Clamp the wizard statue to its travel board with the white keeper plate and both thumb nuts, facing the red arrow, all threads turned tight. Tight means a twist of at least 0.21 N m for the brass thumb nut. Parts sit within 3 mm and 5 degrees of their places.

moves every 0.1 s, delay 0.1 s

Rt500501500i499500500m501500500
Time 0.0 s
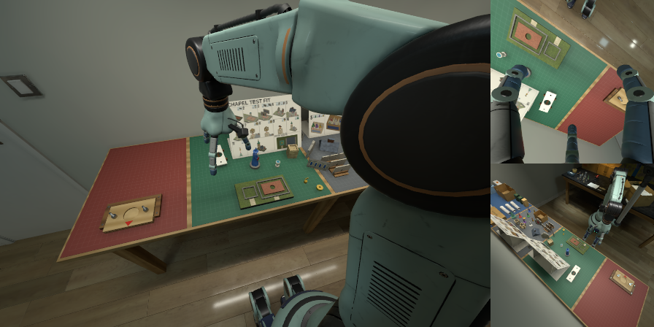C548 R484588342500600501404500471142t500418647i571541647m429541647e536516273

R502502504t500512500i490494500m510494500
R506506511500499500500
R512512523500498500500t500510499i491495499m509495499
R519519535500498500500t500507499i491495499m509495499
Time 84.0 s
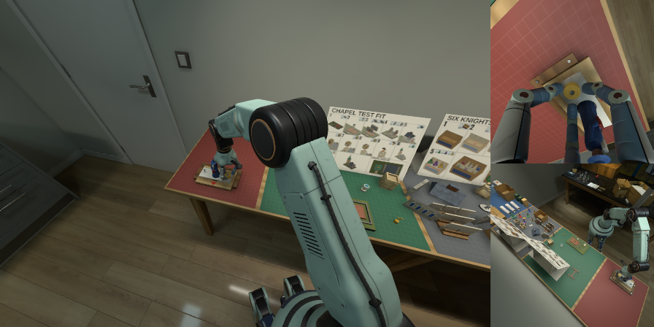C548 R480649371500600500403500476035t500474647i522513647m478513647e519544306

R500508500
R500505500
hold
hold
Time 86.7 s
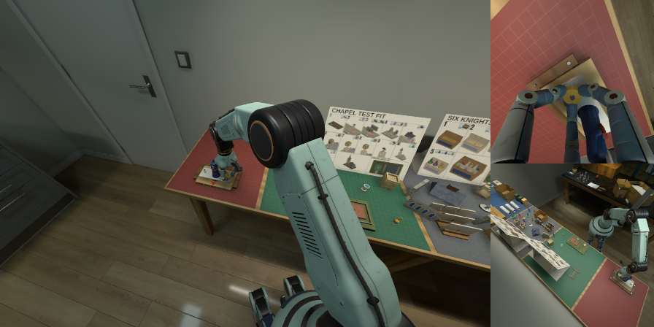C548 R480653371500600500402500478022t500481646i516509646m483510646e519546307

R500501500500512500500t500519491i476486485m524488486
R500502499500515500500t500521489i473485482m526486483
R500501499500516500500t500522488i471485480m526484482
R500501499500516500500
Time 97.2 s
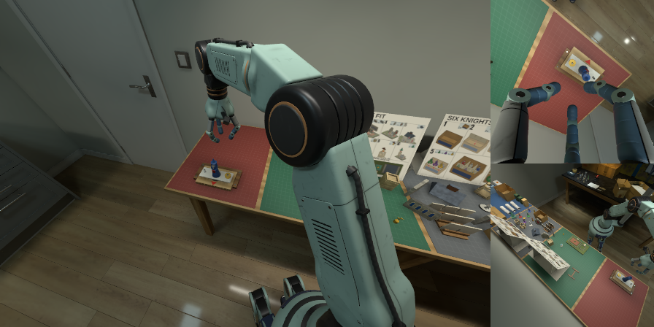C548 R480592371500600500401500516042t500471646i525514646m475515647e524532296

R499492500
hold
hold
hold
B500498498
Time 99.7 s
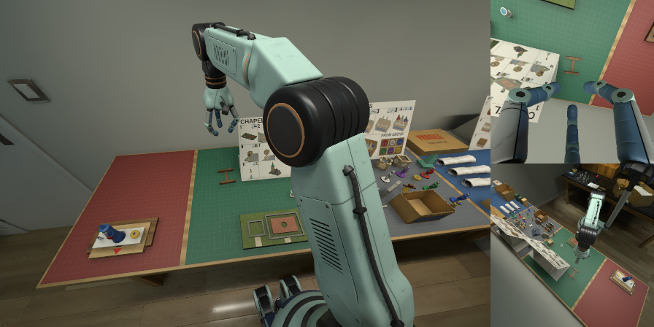C548 R480587371500600500401500516042t500471646i525514646m475515647e524533296

B507462459
B507463460
B508463460
B508464461
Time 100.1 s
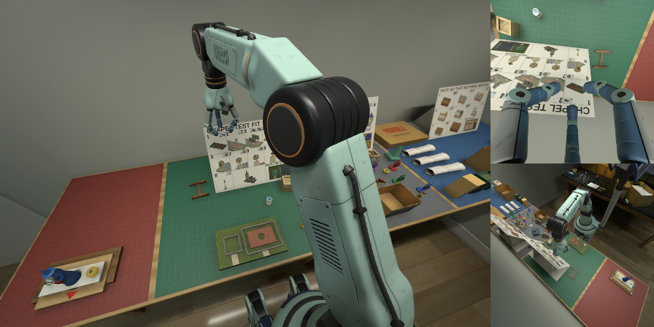C548 R480587371500600500401500516042t500471646i525514646m475515647e524533296

B507466464
B506467465
B506470468
B506472470
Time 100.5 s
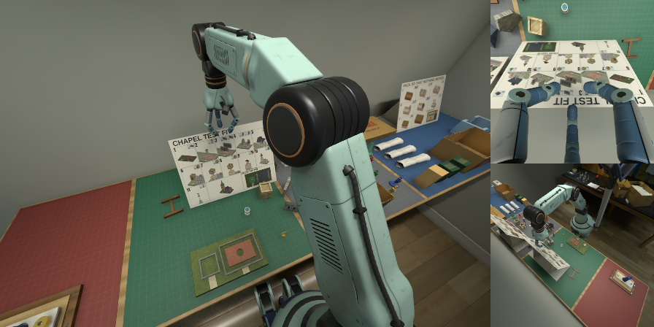C548 R480587371500600500401500516042t500471646i525514646m475515647e524533296

B506474471
B505477475
B504479478
B504482481
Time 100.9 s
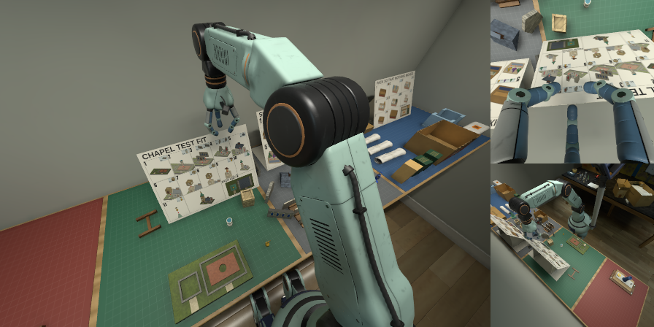C548 R480587371500600500401500516042t500471646i525514646m475515647e524533296

B504484483
B503487486
B502491490
B501494493
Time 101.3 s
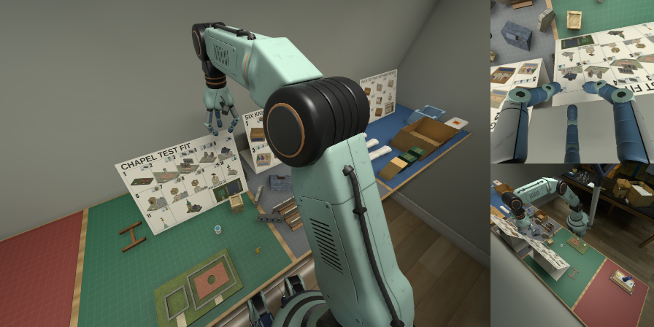C548 R480587371500600500401500516042t500471646i525514646m475515647e524533296

hold
hold
hold
R508502501500503500500t500498500i502501500m498501500
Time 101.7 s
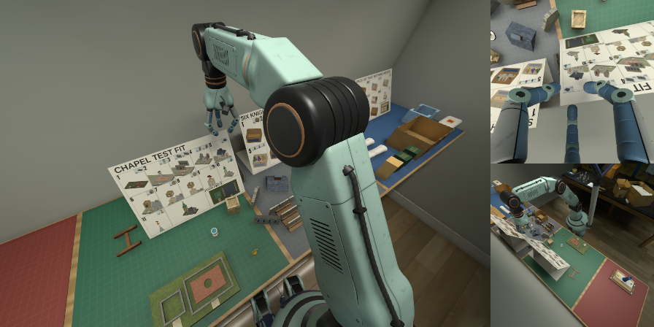C548 R480587371500600500401500516042t500471646i525514646m475515647e524533296

R519506504500508500500
R534510507500514500500
R546514509500519500500
R554517510500523500500
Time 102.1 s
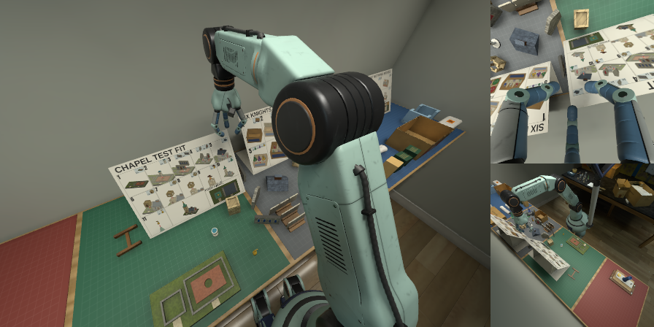C548 R488589373500600500404500528045t500469646i527515646m474515647e528531295

R557517511500524500500
R559518511500525499500
R558517511500525499500
R557517511500524499500
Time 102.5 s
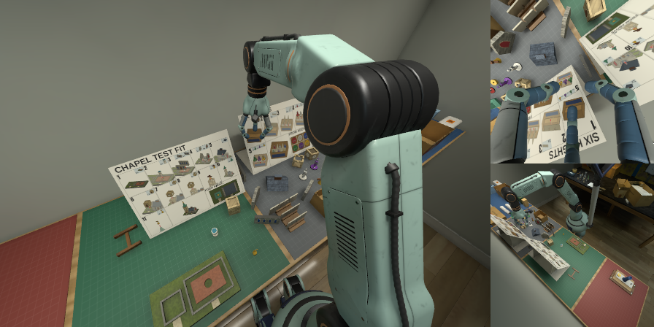C548 R513597378500600500420500561046t500469646i527515646m473516647e538527295

R559518511500524499500
R559519511501525499500
R557518511501525499500
R557517511500524499500
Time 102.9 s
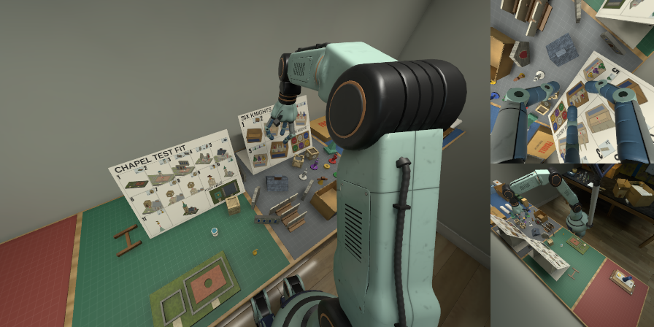C548 R539605383500600500449500586046t500469646i527515646m473516647e546528297

R558518511500524500500
R559518511500525500500
R559518511500525499500
R557518512501524499500
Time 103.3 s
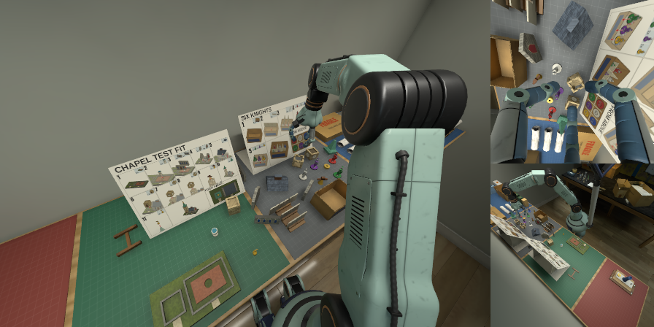C548 R565613388499600499484500599046t500469646i527515646m473516647e555533304

R557518512501524499500
R557518511500524499500
R555518510500523499500
R546518509500519499500
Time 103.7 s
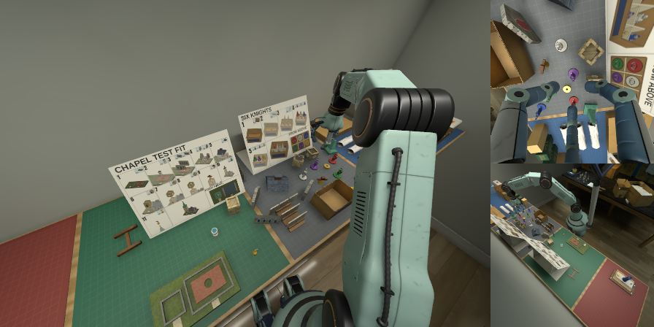C548 R591621393499600500522501598046t500469646i527515646m473516647e567542311

R536520507501515499500
R522526504501510499500
R512532502501505499500
R505534501
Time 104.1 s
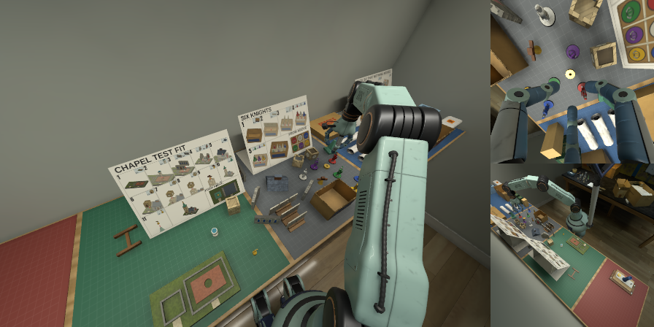C548 R607631396500600500544500590046t500469646i527515646m473516647e576552317

R501532500500500500500
R499521500
R499511500
R500503500
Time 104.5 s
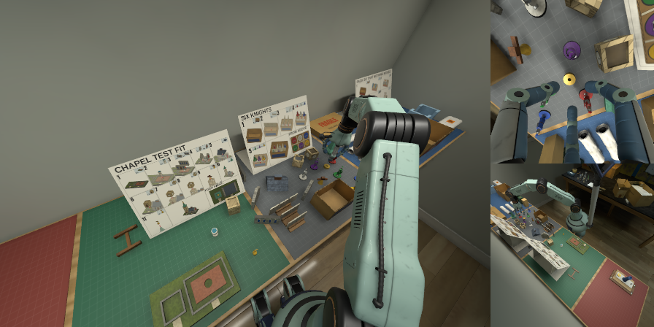C548 R608644396500600500545500589046t500469646i527515646m473516647e577557319

hold
R500500500
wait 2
R500506499500504500500i500501500
R501513498500509500500t500503499i496498499m505497498
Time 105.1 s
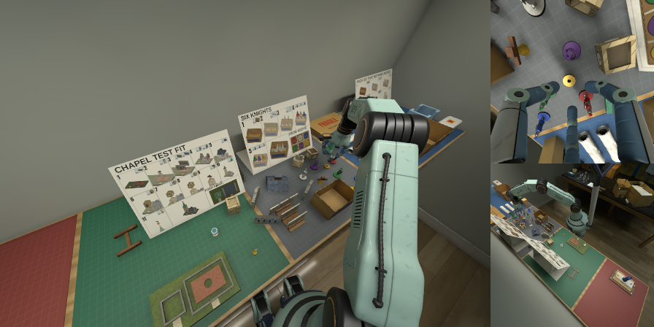C548 R608645396500600500545500589046t500469646i527515646m473516647e577557319

R501519497500512500500t500502500i498499500m501499500
R500523496500514500500t500502500i497498499m504498499
R500523497500513500500t500500501i500500501m499500501
R500522498500509500500t500502499i497498499m503498499
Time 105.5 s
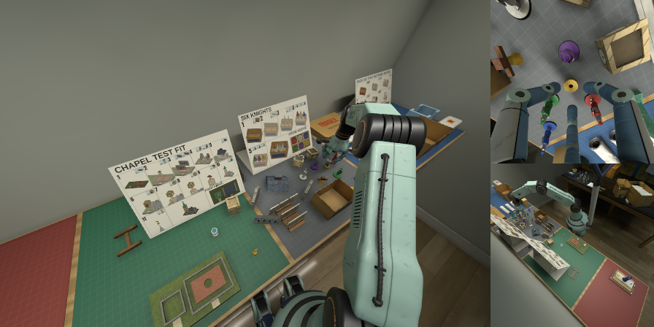C548 R608653395500600500560500580041t500471646i525514646m476514646e578559320

R500519499500505500500t500500501i501501501m499501501
R500514499
R500507499t500499501m498501501
R500502500
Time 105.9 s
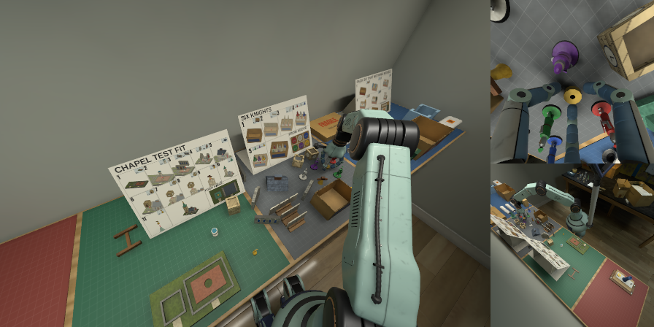C548 R609661394500600500567500574040t500471647i525514646m476514646e578562322

R500500500
hold
Rt500506500i496497500m505497500
hold
Rt500506500i495497500m505497500
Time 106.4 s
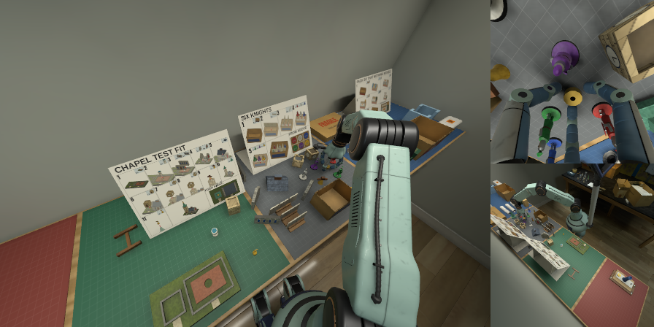C548 R609661394500600500567500574037t500474647i524514647m477513647e578562322

Rt500506500i495498500m505497500
Rt500506500i495498500m505497500
Rt500506500i495497500m505497500
Rt500502499i499499499m502499499
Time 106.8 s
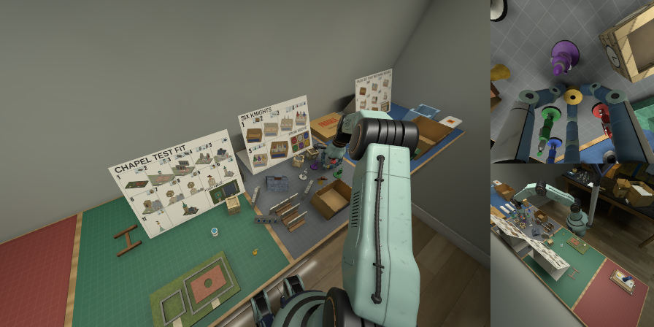C548 R609661394500600500567500574026t500481648i519511647m481511648e578562322

Rt500505497i495497497m507496496
Rt500508496i490494495m511494494
Rt500507497i491495496m509494496
Rm508495496
hold
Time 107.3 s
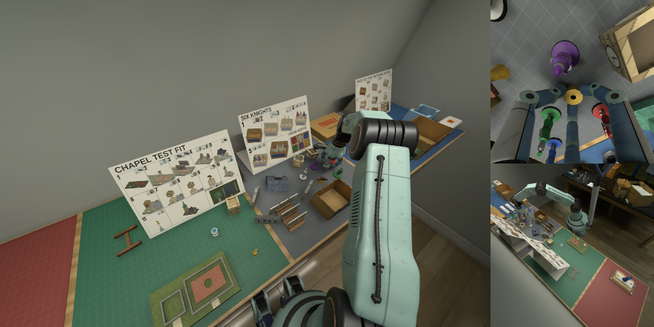C548 R608661394500600500567500574024t500481647i518511647m483510647e578562322

hold
R500492500
R500481500
R500466500
R500454500
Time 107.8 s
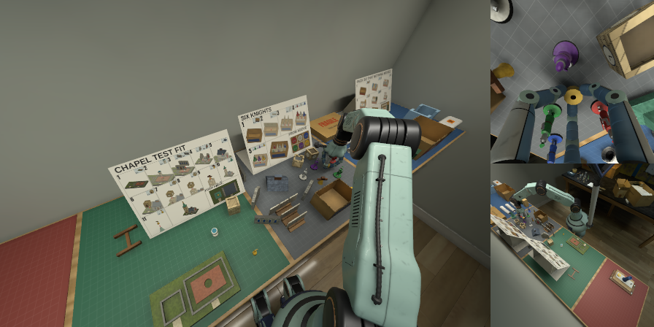C548 R608657394500600500567500574024t500481647i518511647m483510647e578560321

R497448498500499500500t500508497i490495496m509494496
R492450495500496500500i489494495m511494495
R482456489500491500500t500509496i488494494
R472465483499487500500
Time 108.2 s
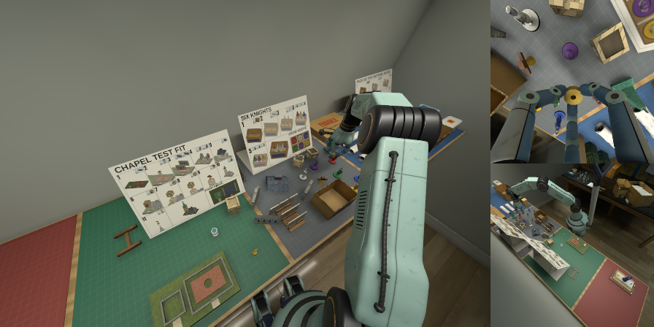C548 R607636393500600501565500576024t500482647i518511646m483510647e575550315

R463475477499483500500
R457483472500479500500m511493495
R453487469500477500500
R451488469499476500500
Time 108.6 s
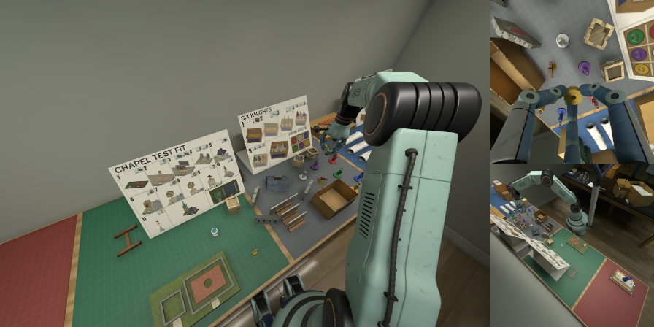C548 R592625384500600501543499590023t500482646i518511646m483510647e566535304

R452488470499476501500
R453488470499477501500
R460491475499481500500
R469496481499485500500
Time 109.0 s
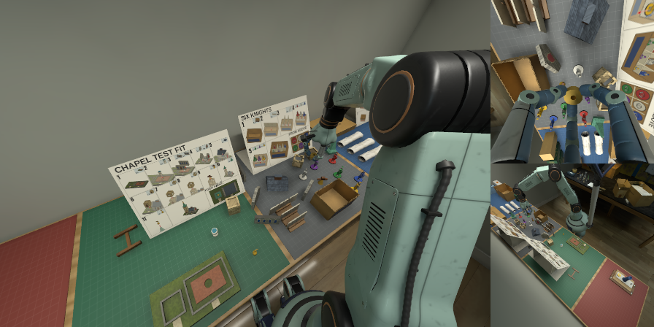C548 R571619370500600501509499600023t500482646i518511646m482510647e555523290

R479508487499490501500
R488517492499494501500
R494515497
R498508500i489493495m512494494
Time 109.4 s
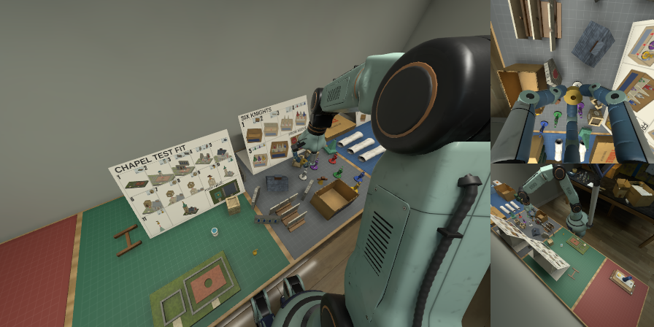C548 R561622363501600500492500600023t500482646i518511646m482510647e552521286

hold
hold
R501500500
hold
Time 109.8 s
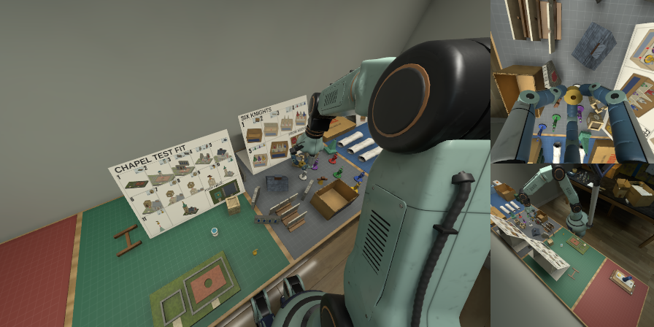C548 R560624363500600500491500600023t500482646i518511646m483510646e552521287

R500500500
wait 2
B500502502
B500505506
B501508510
